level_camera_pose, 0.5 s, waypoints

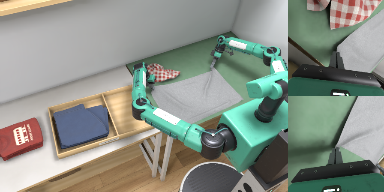R 544 1353 1444, -26 91 -33, -28 -40 -87, 2. L 94 1355 1212, 43 90 1, 86 -40 -31, 2. Base. Camera 2166, 2 76 64, 100 -3 0
R636838611474591467472460413002 L523839553543590501586460469002 B500500500

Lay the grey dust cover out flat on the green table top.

R635840612474591467471460413002 L523841554543590501586459470001
